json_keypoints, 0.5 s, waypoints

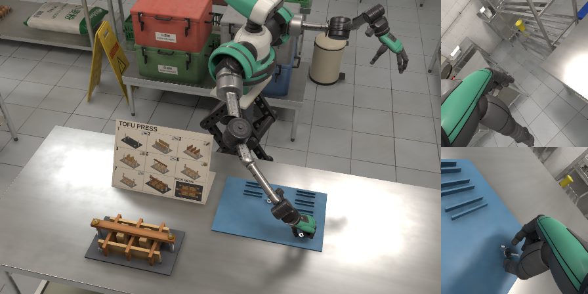R 516 -515 831, -1 2 -100, 78 62 1, 17, tips 15 24 125, 15 69 125, 6 43 74, -10 40 66, -21 39 60. L 574 90 1274, 0 0 -100, -100 0 0, 96, tips 15 12 123, 21 -106 124, 4 -106 125, -13 -107 122, -28 -104 102. Base. Camera 764 -1621 2330, -35 63 -69, 87 49 1
{"right": {"points": [516.8, -517.3, 950.7, 501.4, -526.6, 830.6, 530.3, -503.5, 830.8], "thumb": [15.3, 24.2, 124.6], "index": [14.9, 69.2, 125.5], "middle": [6.3, 43.2, 74.4], "ring": [-9.8, 40.3, 66.4], "little": [-21.3, 39.3, 60.2]}, "left": {"points": [574.2, 90.2, 1394.4, 515.8, 90.1, 1274.6, 631.8, 90.2, 1274.3], "thumb": [15.1, 12.0, 123.1], "index": [21.1, -105.7, 124.2], "middle": [4.0, -106.2, 125.3], "ring": [-12.5, -106.9, 121.6], "little": [-28.1, -104.4, 102.2]}, "base": [0.0, 0.0, 0.000]}

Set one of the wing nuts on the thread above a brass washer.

{"right": {"points": [516.9, -517.1, 940.2, 502.5, -526.0, 820.2, 529.6, -504.4, 820.3], "thumb": [14.5, 27.3, 124.6], "index": [14.8, 66.7, 125.4], "middle": [6.4, 43.9, 74.2], "ring": [-9.9, 40.3, 66.5], "little": [-21.1, 39.3, 60.2]}, "left": {"points": [574.0, 90.3, 1394.5, 515.7, 90.2, 1274.7, 631.7, 90.3, 1274.3]}}
